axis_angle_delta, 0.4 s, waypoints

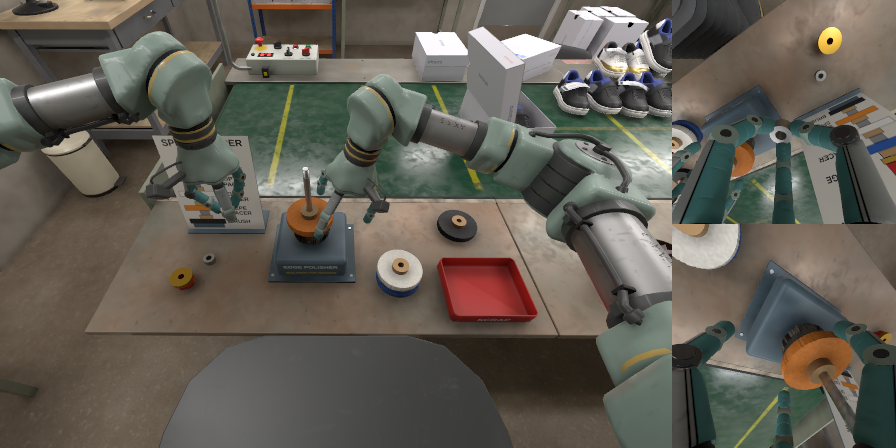R 511 -1 930, 0 26 -97, -1 97 26, 121, tips 0 -69 147, 60 34 147, -59 34 147. L 474 204 985, 0 0 -100, 0 100 0, 19, tips 0 16 144, 17 -10 146, -14 -9 144. Base. Head 0 50. Camera 104 1 1383, 64 0 -77, 0 -100 0

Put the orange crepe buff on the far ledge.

right position: -0.1 2.1 -1.1; rotation: -0.17 -0.76 -0.62 0.1; gripper: 12.2; thumb: 0.0 0.0 0.0; index: 0.1 0.0 0.0; middle: 0.0 0.0 0.0
left position: -0.8 3.6 -11.4; rotation: -0.99 -0.10 0.11 0.3; gripper: 0.4; thumb: 0.0 -0.5 -0.2; index: -1.7 0.7 -0.9; middle: 1.3 0.1 -0.6
base: 0.0 0.0 0.0
head: 0.0 -0.1
